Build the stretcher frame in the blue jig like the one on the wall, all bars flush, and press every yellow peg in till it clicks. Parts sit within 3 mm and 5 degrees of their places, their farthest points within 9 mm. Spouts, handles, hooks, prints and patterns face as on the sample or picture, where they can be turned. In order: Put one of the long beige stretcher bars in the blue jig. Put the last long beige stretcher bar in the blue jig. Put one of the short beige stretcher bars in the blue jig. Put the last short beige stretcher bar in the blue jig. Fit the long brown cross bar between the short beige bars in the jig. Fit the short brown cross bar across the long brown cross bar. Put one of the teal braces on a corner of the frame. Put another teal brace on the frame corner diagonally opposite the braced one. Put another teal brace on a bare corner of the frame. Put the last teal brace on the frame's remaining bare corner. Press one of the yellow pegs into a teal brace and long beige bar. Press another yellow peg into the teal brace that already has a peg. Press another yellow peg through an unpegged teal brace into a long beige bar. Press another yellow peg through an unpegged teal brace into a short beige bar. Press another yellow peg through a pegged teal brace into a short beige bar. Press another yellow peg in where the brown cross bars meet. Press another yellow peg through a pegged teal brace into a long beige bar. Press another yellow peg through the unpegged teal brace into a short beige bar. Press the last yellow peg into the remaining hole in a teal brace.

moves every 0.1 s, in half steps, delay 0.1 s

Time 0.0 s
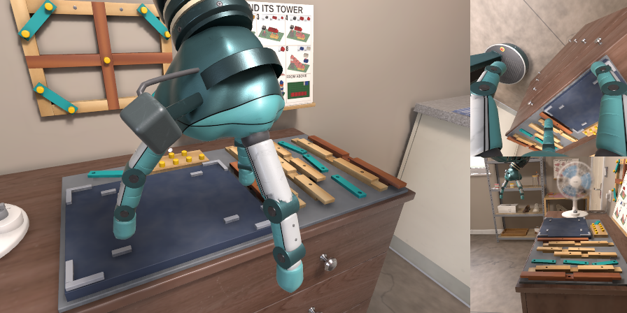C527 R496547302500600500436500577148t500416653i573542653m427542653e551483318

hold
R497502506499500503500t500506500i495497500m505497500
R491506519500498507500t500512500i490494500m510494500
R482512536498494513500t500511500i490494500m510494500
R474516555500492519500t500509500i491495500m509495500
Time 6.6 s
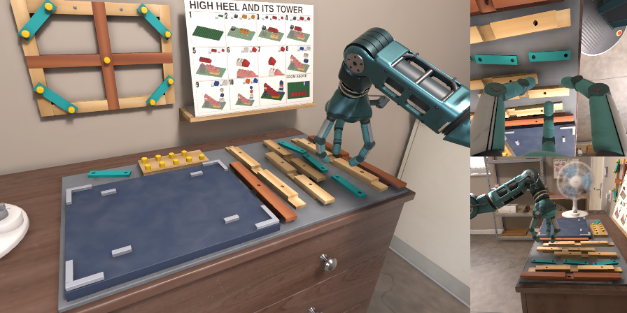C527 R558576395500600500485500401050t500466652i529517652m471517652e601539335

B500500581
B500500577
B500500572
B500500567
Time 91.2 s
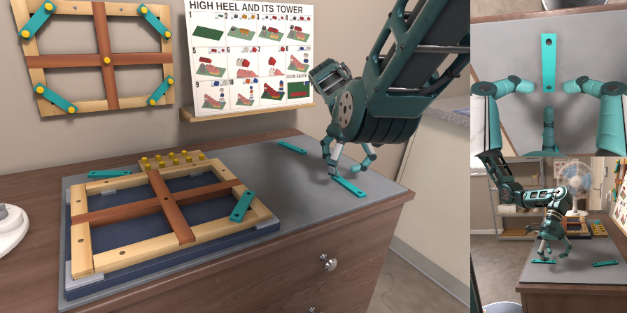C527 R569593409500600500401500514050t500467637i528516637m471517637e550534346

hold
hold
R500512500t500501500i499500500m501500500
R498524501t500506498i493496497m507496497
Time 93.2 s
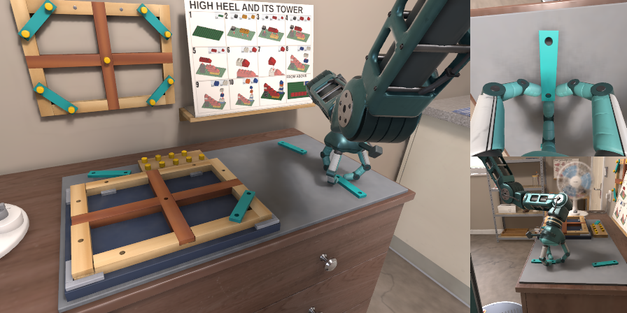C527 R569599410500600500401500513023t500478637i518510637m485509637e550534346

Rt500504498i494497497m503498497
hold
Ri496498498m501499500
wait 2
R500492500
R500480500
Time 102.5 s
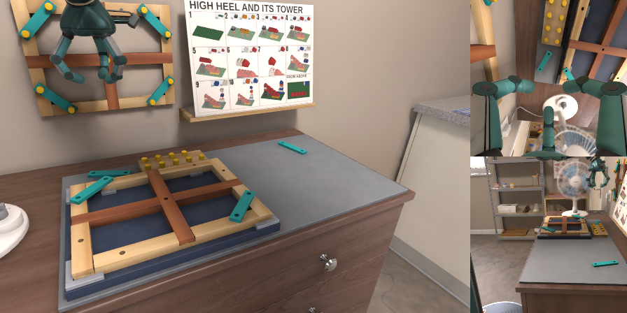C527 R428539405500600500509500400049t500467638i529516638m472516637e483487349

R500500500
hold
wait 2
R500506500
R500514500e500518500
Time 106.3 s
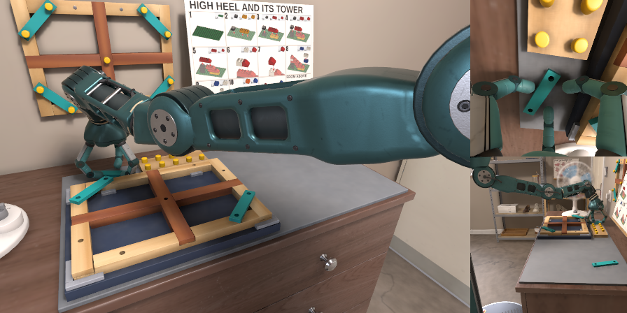C527 R428598406500600500508500400049t500467638i529516638m472516637e482541349

R500506500
hold
hold
Rt500503499i498499499m502499500
Rt500505499i496498499m504497500
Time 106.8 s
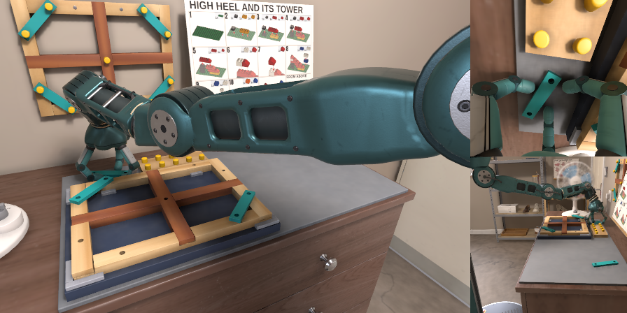C527 R428599406500600500508500400049t500467638i528516637m472516637e482541349

Rm504498499
Ri496497499m504498499
Rt500504500i495497500m505497500
Rt500506500
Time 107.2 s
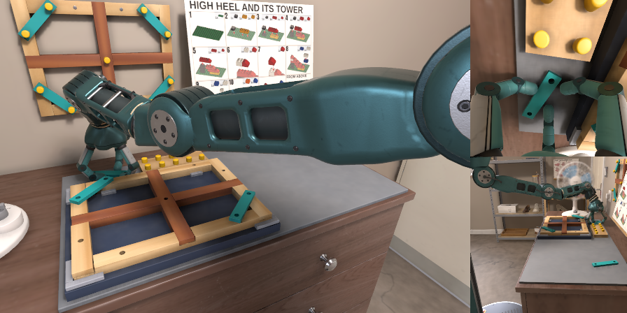C527 R428599406500600500508500400039t500472637i524514636m476514636e482541349

Ri496498500m504498500
Ri496497500m505497500
Rt500498500i495497500
Rm505497500
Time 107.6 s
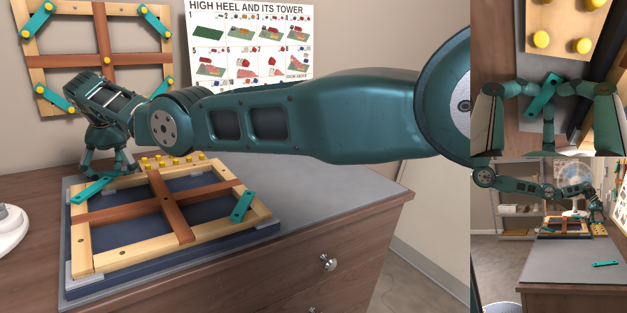C527 R428599406500600500508500400030t500476637i520512637m480511637e482541349

Rt500498499i495497499m500500499
Ri495497499
Ri495497500
Ri496497500
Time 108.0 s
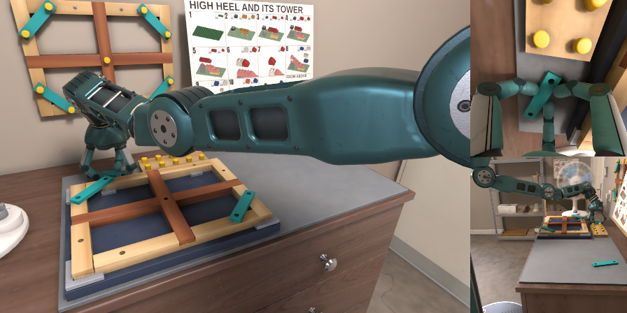C527 R428599406500600500508500400027t500473637i515509637m482511636e482541349

Rt500504499i499499499m502499499
Rt500506498i497498497m505497498
R500500500i497498496
Rt500505498i496497496
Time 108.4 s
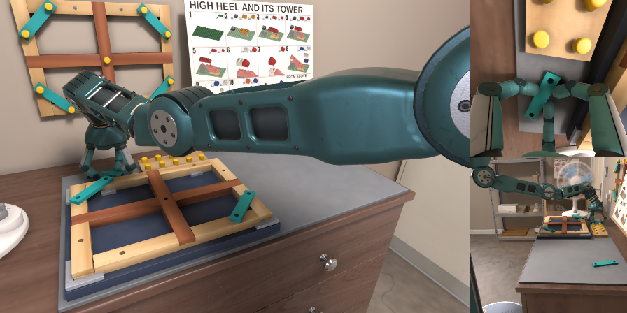C527 R428599406500600500508500400025t500474637i514508637m483510636e482541349

hold
hold
R500498500
R500488500e500488500
R500472500e500472500
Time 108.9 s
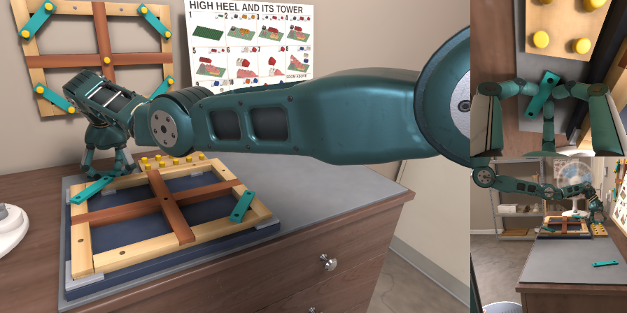C527 R428599406500600500508500400023t500474637i513508636m484509635e483541349

R500456500e500462500
R500450500i497497499e500462500
R500456500t500506497i498497499m500499500e500466500
R500466500i498497499e502468499
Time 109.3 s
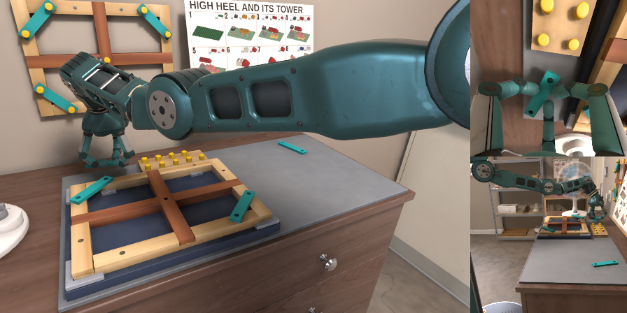C527 R428589406500600500508500400022t500474637i513508636m485509635e482534349

R500468500i498497498m500499500e502466499
R500466500i498497499m500499500e500464500
R500464500i498497499m500499500e500464500
R502466499i498497499m500499500e500466500
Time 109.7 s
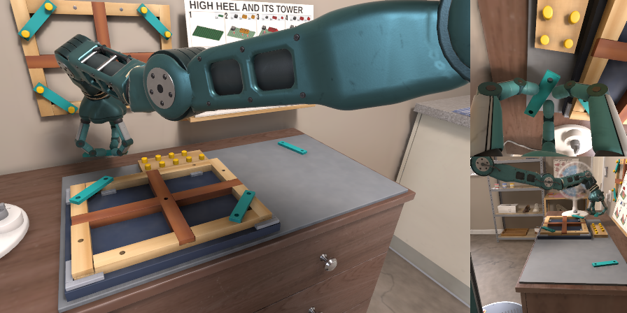C527 R428582406500600500508500400022t500474637i513508636m485509635e482527349

R500462500i498497498e502462499
R500462500i498496498m500499500e500462500
R500466500i498496498m500499500e500464500
R500466500i498496498m500499500e500464500
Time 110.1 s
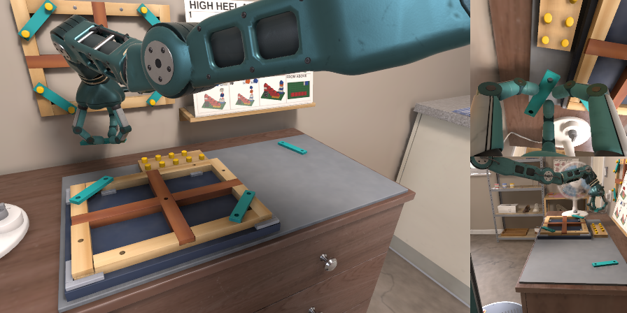C527 R428575406500600500508500400022t500474637i513508636m485509636e482519349

R500466500i499496498m500499500e500464500
R500474500i499496498m500499500e502464499
Ri499496498m499499500e502476499
Rt500506496i499496498m499499500
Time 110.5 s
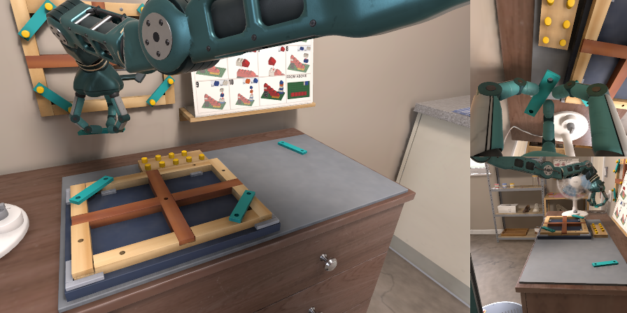C527 R428569406500600500508500400022t500474637i513508636m485509636e482512349

Ri499496498m499499500
Ri498496498m500499499
Ri498496498m500499499
R502498499i498496499m500499500
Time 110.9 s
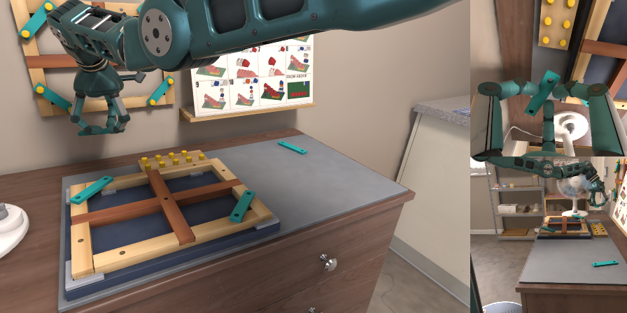C527 R428569406500600500508500400023t500474637i513508636m485509636e483511349

R513502499500502500500i498496498m500499500
R530508499500504500500i498496498m500499500
R547514498500506500500i498496498m500498500
R564518495500510500500i498496498m500498500
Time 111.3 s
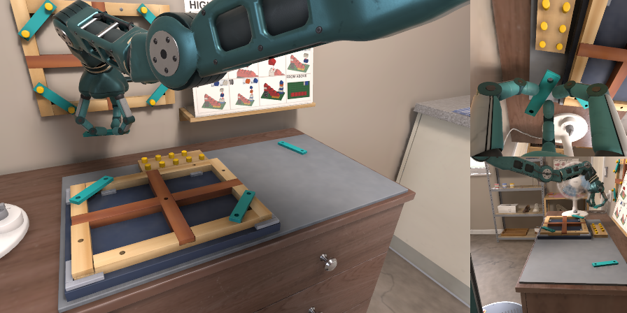C527 R432570405500600500506500400023t500474637i513508636m485509636e485517349

R582522493500514500500i498496498m500498500
R594524493500516500500i498496498m500498500
R601526494499518498500i498496498m500498500
R601526494499518498500i498496498m499498499
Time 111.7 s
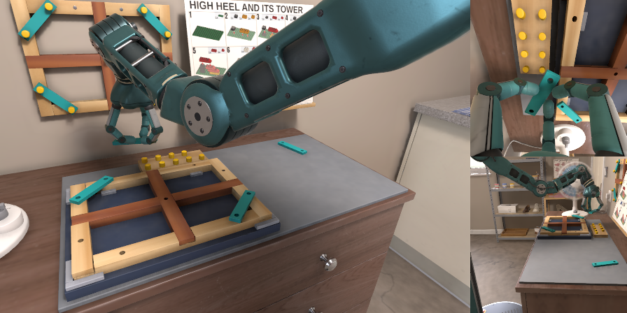C527 R449575404499600501496501400023t500474637i513508636m485509636e495535346

R604528495500518500500i498497498m499498499
R604528495500520500500i498497498m499498499
R599526495499522498500i498497498m499498500
R592526494499520498500i498497498m499498500
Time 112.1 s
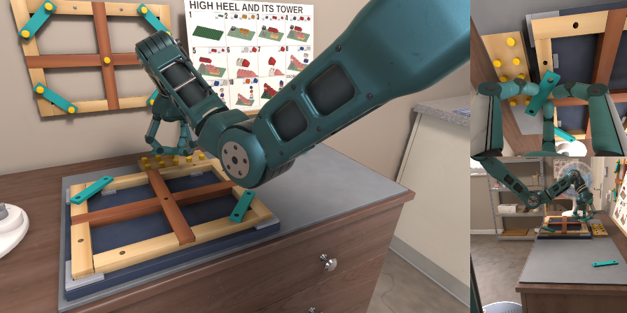C527 R471581402499600501482500402023t500474637i513508636m484509636e508549342

R580524494499518498500i498497498m499498500
R564520495499514498500i498497498m499498500
R545516497500510500500i498497498m499498500
R527514498500506500500i498497498m499498500
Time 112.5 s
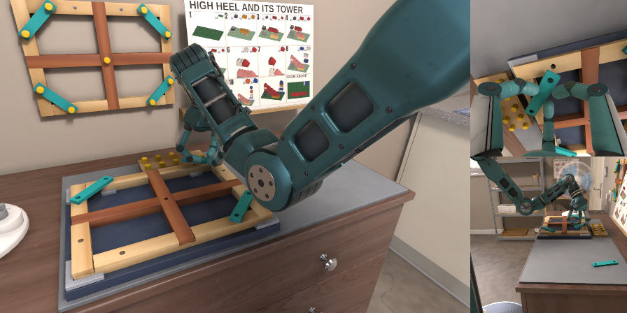C527 R486585401500600500470500404023t500474637i513508636m484509636e518556338

R512508500i498497498m500498500
Ri498497498m500498500
Ri498497498m500498500
Ri498497498m500498500
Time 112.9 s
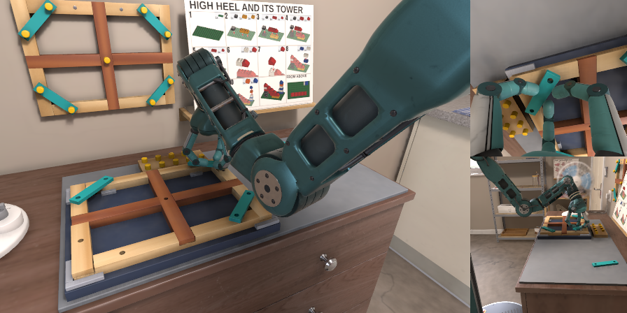C527 R489587401500600500468500405023t500474637i513508636m484509636e520557337

R500502500499502498500i498497498m500498499
R500508500499508498500i498497498m500498499
R498512501500510500500i498497498m500498499
R498512501502508499500i498497498m499498500
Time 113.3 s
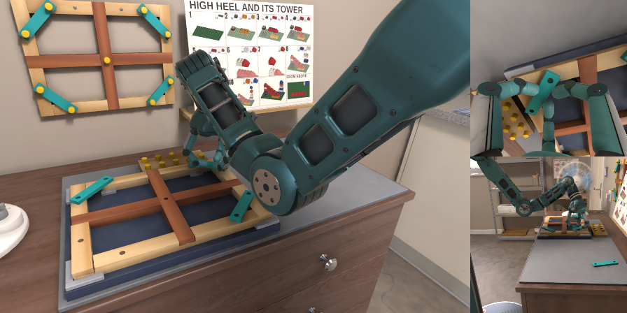C527 R489588401500600500465500406023t500474637i513508636m484509636e520557338

R500512500i498497498m499498500
R500508500i498497498m499498500
R500506500i498496498m500498500
R500506500498500501500i498496498m500498500
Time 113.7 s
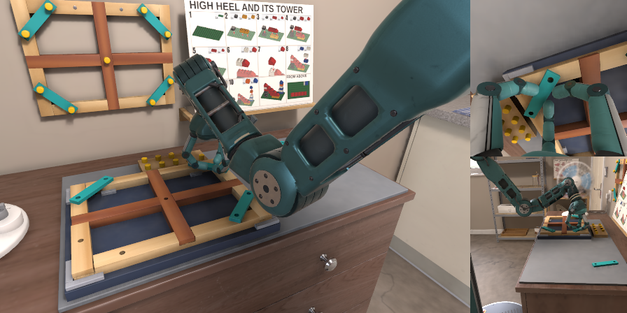C527 R489589401501600501463501407023t500474636i513508636m484509636e520557337

Ri498496498m500498500
Ri498496498m500498500
Rt500506498i498496498m500498500
Rt500504499i499497499m500498500
Rt500501500i500499500m500499500
Rt500499500i501500500m499500500
Rt500498500i501501500m498501500
Rt500497500i502501500m498501500
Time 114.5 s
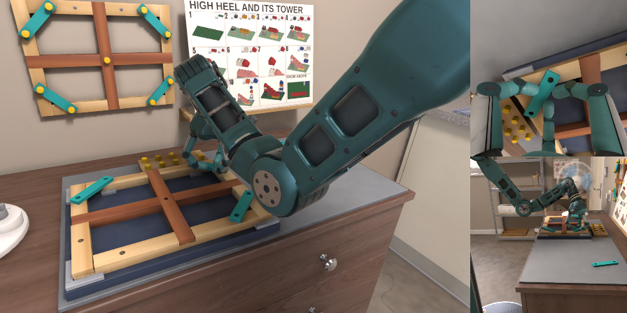C527 R488589401500600501463501407024t500474636i514508636m484509636e520557337

Rt500497500i503502500m497502500
Rt500494500i508504500m493504500
Rt500492505i513508501m489506501
Rt500495503
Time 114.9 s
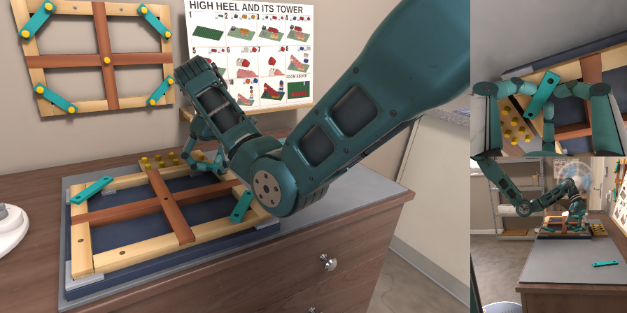C527 R489590401500600500463500407032t500470636i517510636m481511636e520557337

Rt500500501
Rt500502498
hold
R501498502t500501499
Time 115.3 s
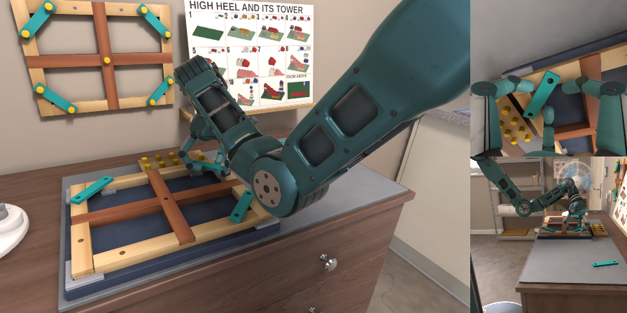C527 R489590401500600500463500407049t500466638i528516637m472516637e520557337

R504486502
R511474507
R529472522
R549478536
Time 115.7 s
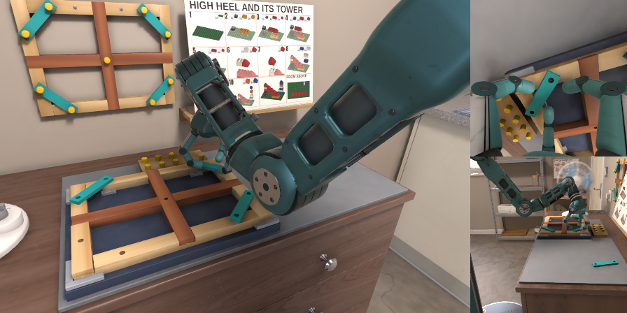C527 R490587402500600500463500407049t500467637i528516637m472516637e520557338

R567486551500502500500
R580494560
R587500565
R587502565
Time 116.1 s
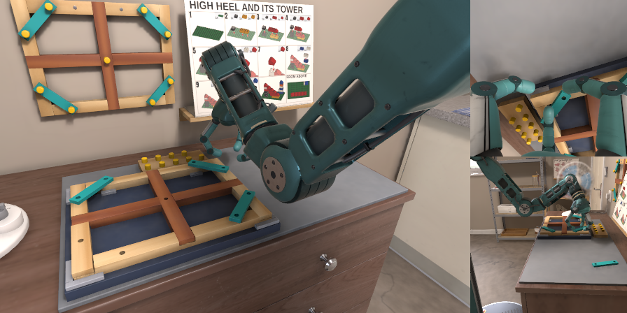C527 R503584412500600500462500407049t500467637i528516637m472516637e525556344

R588500566
R588498566
R589500564
R587500565502498499500
